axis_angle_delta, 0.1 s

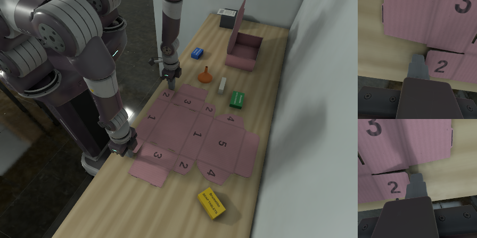R 328 -195 24, 0 -1 -100, 0 -100 1, 0. L 325 203 24, 1 0 -100, 0 -100 0, 0. Base. Camera 639 -445 714, -23 55 -80, 92 40 0

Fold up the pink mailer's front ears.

right position: 0.0 0.3 -1.2; rotation: 0.39 -0.90 0.18 0.1; gripper: 0.0
left position: 0.0 -0.3 -1.2; rotation: -0.40 -0.91 0.09 0.1; gripper: 0.0
base: 0.0 0.0 0.0
